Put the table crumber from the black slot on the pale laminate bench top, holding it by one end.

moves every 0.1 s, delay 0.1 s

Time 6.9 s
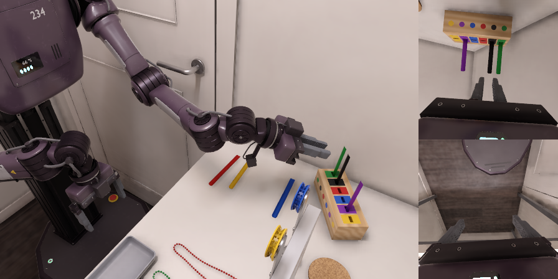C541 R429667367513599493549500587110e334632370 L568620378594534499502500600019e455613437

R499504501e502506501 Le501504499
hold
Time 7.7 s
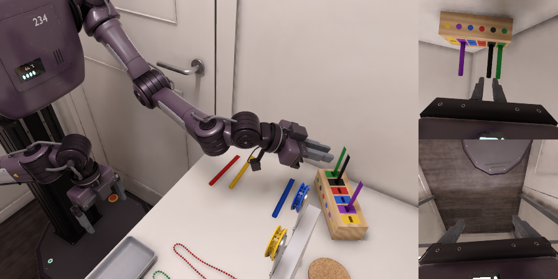C541 R429668368513599492549500587110e334633370 L573623378594534499501500600019e457611436

L518506502
L516506502
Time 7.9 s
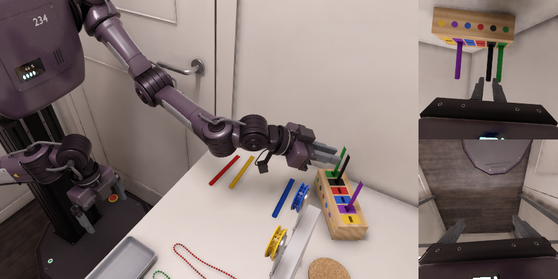C541 R429668368513599492549500587110e334633370 L577625379594534500500500600019e459608434

L513504501
L510503501
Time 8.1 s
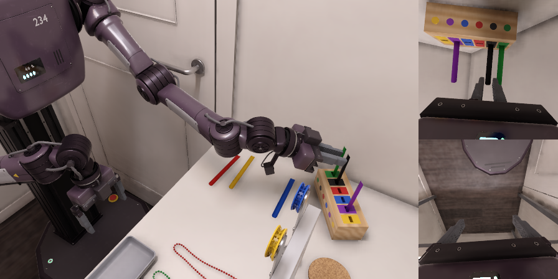C541 R429668368513599492549500587110e334633370 L581626379594534500500500600019e461605433

L507502501
L504501501
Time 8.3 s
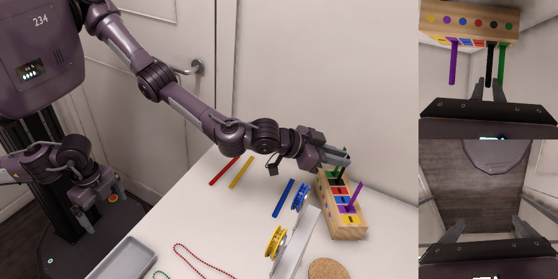C541 R429668368513599492549500587110e334633370 L583627379594534500500500600019e462603432

hold
L499499501
